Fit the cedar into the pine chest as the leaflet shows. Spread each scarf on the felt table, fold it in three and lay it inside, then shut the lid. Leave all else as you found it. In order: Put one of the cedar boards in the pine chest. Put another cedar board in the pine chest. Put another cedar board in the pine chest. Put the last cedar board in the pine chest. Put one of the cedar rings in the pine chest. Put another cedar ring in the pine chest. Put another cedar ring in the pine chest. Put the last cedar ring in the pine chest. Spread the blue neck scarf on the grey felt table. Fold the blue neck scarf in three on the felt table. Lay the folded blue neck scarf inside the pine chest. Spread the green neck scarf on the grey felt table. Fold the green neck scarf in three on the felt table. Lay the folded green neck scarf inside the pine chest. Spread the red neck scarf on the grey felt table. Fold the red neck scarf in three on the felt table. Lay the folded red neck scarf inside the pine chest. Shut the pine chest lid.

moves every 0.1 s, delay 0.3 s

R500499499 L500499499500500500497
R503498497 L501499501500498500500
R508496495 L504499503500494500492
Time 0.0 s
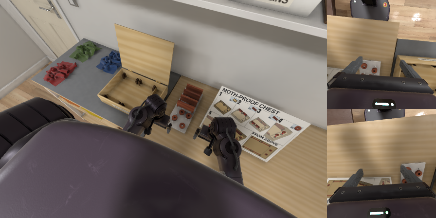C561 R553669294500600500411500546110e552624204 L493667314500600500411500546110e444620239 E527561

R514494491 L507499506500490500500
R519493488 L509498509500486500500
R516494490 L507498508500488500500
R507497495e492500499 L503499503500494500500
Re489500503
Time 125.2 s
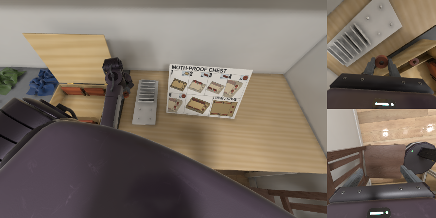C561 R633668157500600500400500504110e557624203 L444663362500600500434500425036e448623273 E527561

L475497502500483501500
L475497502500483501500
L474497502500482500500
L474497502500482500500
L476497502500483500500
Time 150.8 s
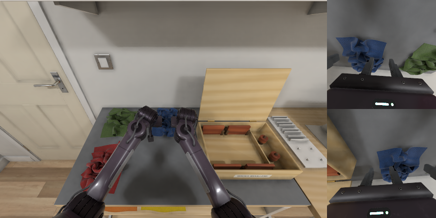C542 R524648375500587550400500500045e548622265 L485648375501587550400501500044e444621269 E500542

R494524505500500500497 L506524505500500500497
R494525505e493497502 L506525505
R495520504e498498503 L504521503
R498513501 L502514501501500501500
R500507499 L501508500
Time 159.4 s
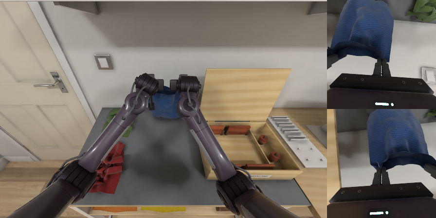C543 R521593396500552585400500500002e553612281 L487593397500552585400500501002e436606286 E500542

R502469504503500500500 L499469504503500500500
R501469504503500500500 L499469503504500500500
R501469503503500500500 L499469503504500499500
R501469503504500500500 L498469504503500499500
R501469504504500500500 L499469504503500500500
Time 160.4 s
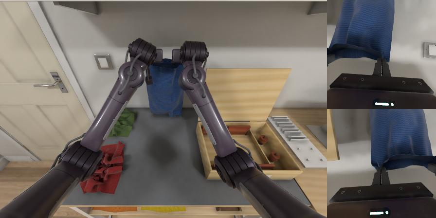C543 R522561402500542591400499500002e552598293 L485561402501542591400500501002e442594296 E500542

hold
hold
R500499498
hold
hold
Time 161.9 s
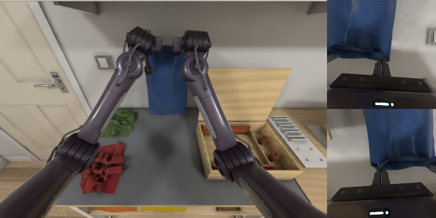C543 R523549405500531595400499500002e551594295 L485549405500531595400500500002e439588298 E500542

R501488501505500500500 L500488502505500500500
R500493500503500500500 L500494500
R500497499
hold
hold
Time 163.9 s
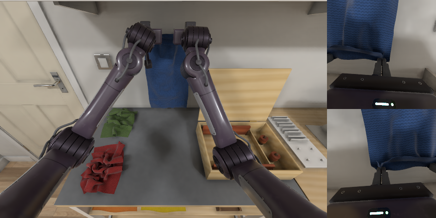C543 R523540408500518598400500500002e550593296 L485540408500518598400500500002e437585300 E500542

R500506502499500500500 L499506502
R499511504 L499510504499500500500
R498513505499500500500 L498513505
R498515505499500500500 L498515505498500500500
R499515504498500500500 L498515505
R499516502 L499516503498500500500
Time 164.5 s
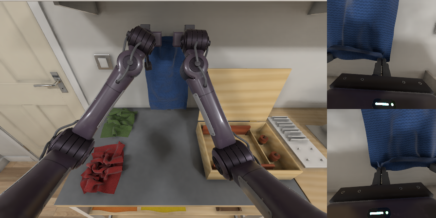C543 R522544410500519598400500500002e550593296 L484543410500519598400500500002e437585300 E500542

R499516500498500500500 L499518500498500500500
R499519496497500500500 L500519496497500500500
R500520492496500500500 L500520492496500500500
R501521487496501499500 L499521486496500500500
R501522482495501500500 L499522481496500500500
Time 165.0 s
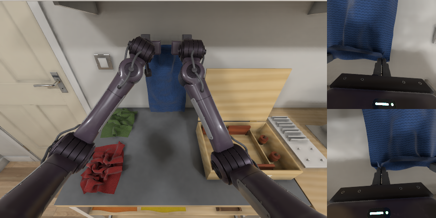C543 R522553412500523597400499500002e549596294 L484553412501522597400500501002e437588298 E500542

R500522477495500500500 L500522477495500500500
R500522473494500500500 L500522474494500500500
R500522472494500500500 L500522472494499500500
R501522472494500500500 L500522472494499500500
R500522473494500500500 L500522473494500500500
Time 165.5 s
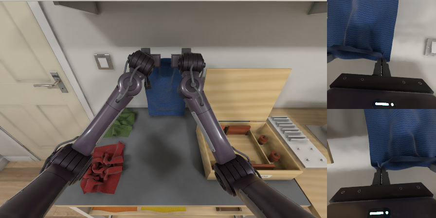C543 R522566403500531595400500500002e552603289 L484565403501531595400500501002e434596293 E500542

R500522473494500500500 L500522473494500500500
R500522472494500500500 L500522472494500500500
R500522472494500500500 L500522472494500500500
R500522472494500500500 L500521473494500500500
R500521472494500500500 L500521473494500500500
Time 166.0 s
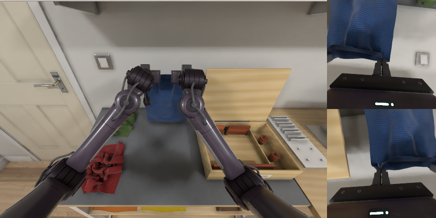C543 R522578389500541591400500500002e560610283 L484578389500541591400500500002e429604287 E500542

R500522472494501500500 L500522472494500501500
R500522473494501500500 L500523472494500501500
R500522473494500500500 L500522473494500500500
R500522472494500500500 L500522473494500500500
R500522472494500500500 L500523472494500500500
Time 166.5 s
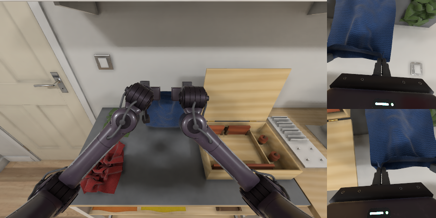C542 R521591374501551586400500501002e571612279 L483590374501551586400500501002e425610279 E500542

R500522473494500500500 L500523472494499500500
R499523473494500500500 L500523473494499500500
R499523473493500500500 L500523474494500500500
R499523473493500500500 L500524474494500500500
R500524473494500500500 L500523474494500500500
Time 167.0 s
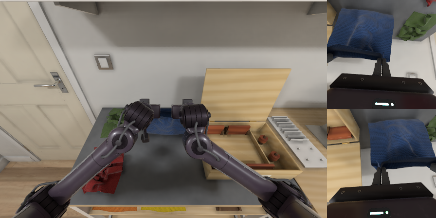C542 R522603359500560580400500501002e582611275 L483603360500560580400500500002e419614272 E500542

R500524473494500500500e510499494 L500524473493500500500
R499523473493500500500 L500524473493500500500
R499523474493500500500 L499524474494500500500
R499524473494500500500 L500523474494500500500
R500524473494500500500 L500523473494500500500
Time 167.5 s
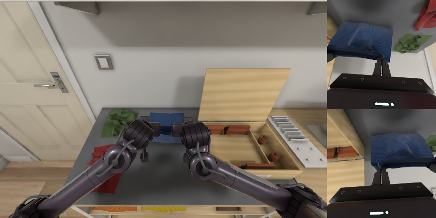C542 R521617345500569572400500501002e591610272 L483616346500569572400500500002e414616264 E500542

R500523473494500500500 L500524473494500500500
R499523472493500500500 L500524473494500501500
R500523473494500500500 L500523473493500500500
R499523474494500500500 L500523474493500500500
R500523475494500500500 L500523475494500500500
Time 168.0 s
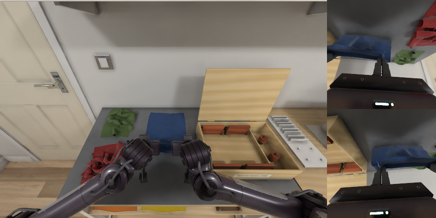C542 R521630331500577564400500501002e596609267 L483630332500577564400500500002e409617257 E500542

R500522476494500500500 L500522476494500500500
R499521477494500500500 L500521478494500500500
R499520478494500500500 L500521478494500500500
R500520479494500500500 L500521479494500500500
R500520478494500500500 L500521478494500500500
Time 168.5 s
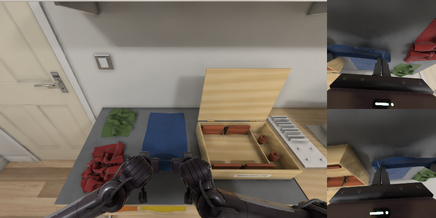C542 R521643318500584554400500501002e599610262 L483642318500584554400500500002e405617250 E500542

R499520478494500500500 L500521478494500500500
R499521478494500499500 L500520478494500500500
R500520479494500499500 L500519479495500500500
R500516483496500500500 L500516484496500500500
R500511487498500501500 L500512488497500500500
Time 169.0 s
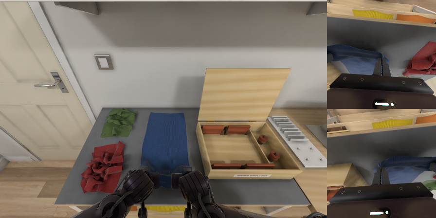C542 R521654307500590544400500501002e599614255 L483654307500590544400500500002e404618244 E500542

R500510489498500500500 L500510489498500500500
R500509490498500500500 L500509490499500500500
R499507492 L500507492499500500500
R500505494499500500500 L500505494
L500503496499500500500
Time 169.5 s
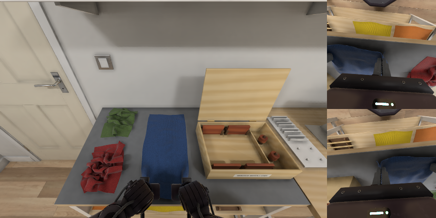C542 R521662299500592538400500501002e598616249 L483662300500592539400500500002e403618240 E500542

hold
hold
hold
hold
hold
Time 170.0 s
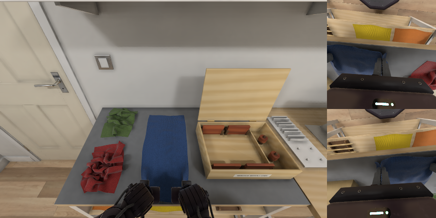C542 R521664298500593537400500501002e598617246 L483664298500593537400500500002e403618238 E500542

R499499499
hold
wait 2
R500502499 L500502499
R500504499 L500504499
R500504499 L500504498
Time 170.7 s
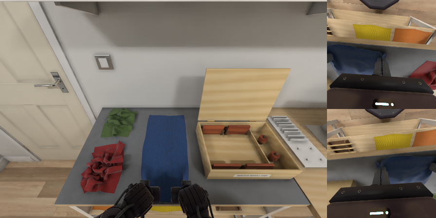C542 R521664298500593537400500501002e598617247 L483664298500593537400500500002e403618239 E500542

R500504499500500500511 L500503499500500500511
R501503499 L499503499
R502502499500500500518 L498503499500500500518
R502502499 L497502499
R504502499500500499507 L495502499500500501525
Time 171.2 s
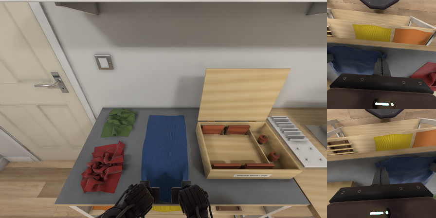C542 R521666298500593538400500501002e597618245 L483666298500593537400500500002e402618239 E500542

R505502499 L495501499
R506502499500500500507 L495501499500500500507
R506502499 L495501499
R505502498499500500508 L496501499500500500507
R505502499 L496501500
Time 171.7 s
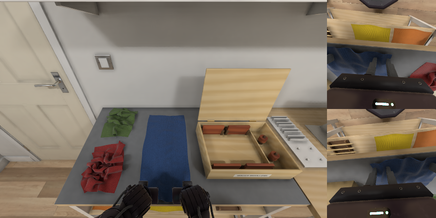C542 R523666298500593538400500500034e598618242 L481666298500593538400500500034e401617237 E500542

R505502499500500499505 L495502500499500501506
R505502499 L495502499
R505502499 L496501499
R504502499 L495501499
R504502499
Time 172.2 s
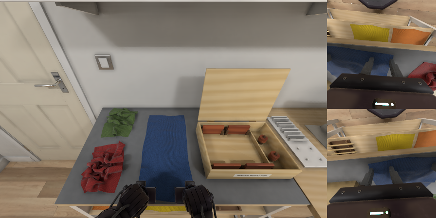C542 R525666298500593538400500500046e598619239 L480666298500593537400500501046e401617235 E500542

R504502499 L497501500
hold
hold
hold
R501496499 L499496499
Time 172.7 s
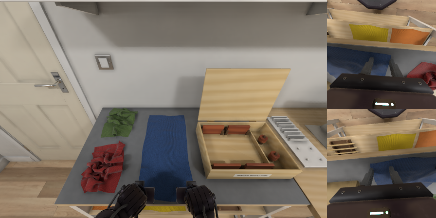C542 R526666298500593538400500500046e598619236 L478666298500593537400500500046e401617233 E500542

R501490498e507493519 L499490498501500500500
R500483498502500500500e513486529 L500483498503500500500
R501480497504500500500e518480533 L500480498504500500500
R502487497 L499486498
R500495498
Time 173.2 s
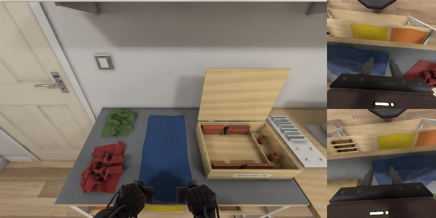C542 R526663298500593538400500500046e599617240 L478663298500592538400500500046e400617233 E500542

hold
hold
R499509498500500500488 L504509498500500500488
R499517497 L506517498
R499515497 L504515498
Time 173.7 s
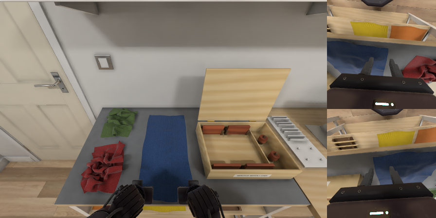C542 R526658297500591541400500500046e605611250 L477658297500591541400500500046e396613238 E500542

R500509498 L502509498
R500506499 L500506498
R500504499 L500505498
R500503499 L500504499
hold
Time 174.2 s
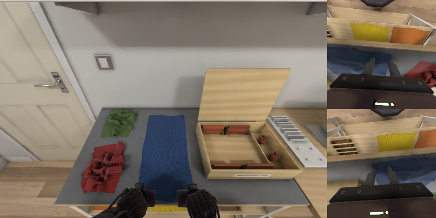C542 R526665296500591540400500500034e602615243 L479665297500591541400500500034e397613240 E500542

R499502499 L500502499
hold
hold
R499502499500500500493 L501502499500500500492
R498502499500500500490 L502502499500500500490
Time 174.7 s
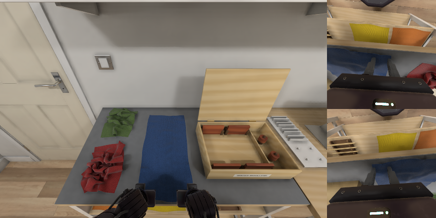C542 R526666297500591541400500500034e601616241 L479666297500591541400500500034e397613240 E500542

R497502499 L503502499500500500490
R496502499500500500490 L504502499
R496502499499500500490 L504502499500500500490
R495502499499500500490 L504502499499500500490
R495502498500500500495 L504502499499500500490
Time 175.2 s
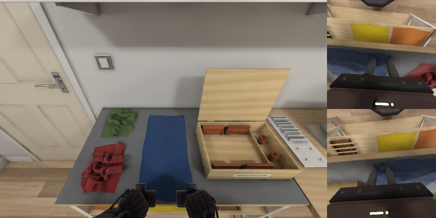C542 R526666297500591541400500500024e601616242 L480666297500591541400500500025e397613242 E500542

R495502498500500500493 L504502499500500500490
R496502498 L505502499
R496502498 L503502499500500500493
L502502499500500500493
R497502498
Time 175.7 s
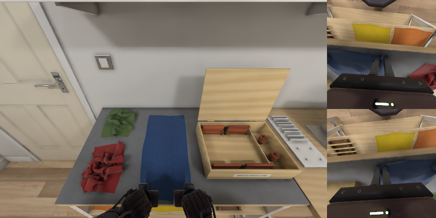C542 R523666297500591541400500501006e600615246 L482666297500591541400500500015e398614243 E500542

R498502498500500500495 L500502499500501500495
hold
hold
hold
hold
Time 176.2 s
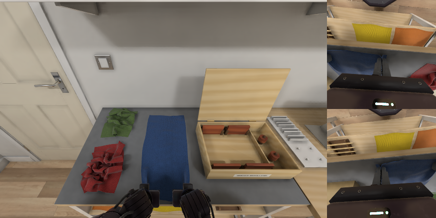C542 R522666297500591541400500501002e600615248 L483666297501591541400500501002e398614245 E500542

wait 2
Re502501488
Re505500484
Re508498481
Re510496479
Re512495476
Re514494473
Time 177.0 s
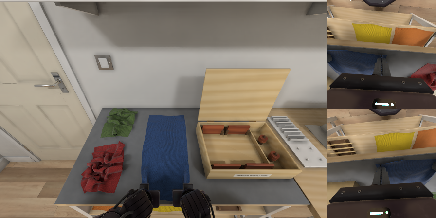C542 R522666297500591541400500501002e600615248 L483666297501591541400500501002e398614244 E500542

Re516493470
Re517493467
Re518492465
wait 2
R505500494 L500499500
R503495497500499500500e502500485 L499495501
R500487501501500500500e499501494 L499487503502499500500
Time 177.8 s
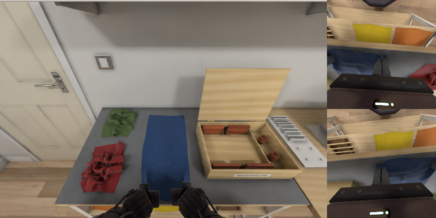C542 R522666298500591541400500501002e604613242 L483666297501591541400500501002e398614244 E500542

R500481503503500500500e500499500 L500481504503499500500
R500479504503500500500e500499502 L499479505503500500500
R501478507503500500500e499500503 L500478505503500500500
R500479508503500500500e497503501 L500479508504500501500
R501479511504500499500e495504502 L500479512504500500500
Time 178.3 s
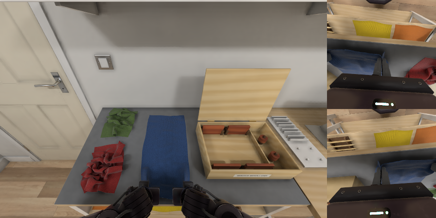C542 R522660298500590544400500500002e605613238 L483660298500590543400500500002e398613247 E500542

R501480515504500499500 L500480515503500500500
R500481518503501500500 L500480517503500500500
R500481520503501500500 L499481520503500500500
R501483521503500500500 L499483521503500500500
R501485523503500500500 L500485522
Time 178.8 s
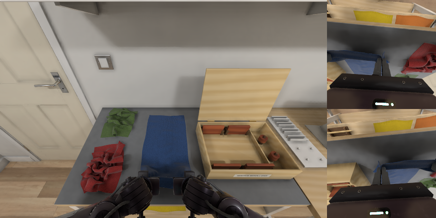C542 R522648305500587549400500500002e603614239 L483648305501587549400500501002e398613250 E500542

R500487523 L501486523
R500488524500500499500 L500489524
R500491524498500499500 L500491524499500500500
R500493524498500500500 L500493524498500500500
R501495524498500500500 L500495525498499500500
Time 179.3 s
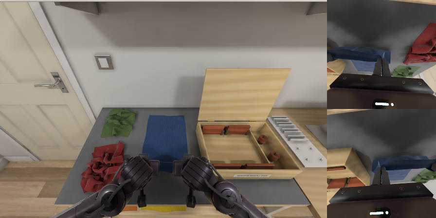C542 R522640317500586552400500501002e593621238 L483640317501586551400500501002e406618249 E500542

R501497525497500500500 L500498525497499501500
R500499525497500500500 L500500525497500501500
R500502524496500500500 L499502525496500500500
R501505524495500500500 L499504524495500500500
R501507523494500500500 L500507523494500500500
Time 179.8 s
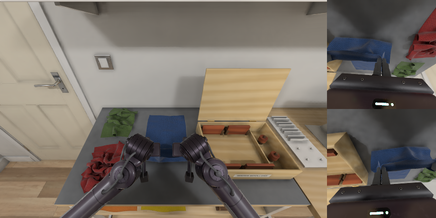C542 R522638331500588547400499500002e576628242 L483638331500588547400500500002e421625250 E500542

R501508523494501499500 L500508523494500500500
R501510523494501499500 L500509522494500500500
R500511522494500500500 L500511522494500500500
R500511520493500500500 L499512520494500500500
R500499499500500500500 L500499499500500500500
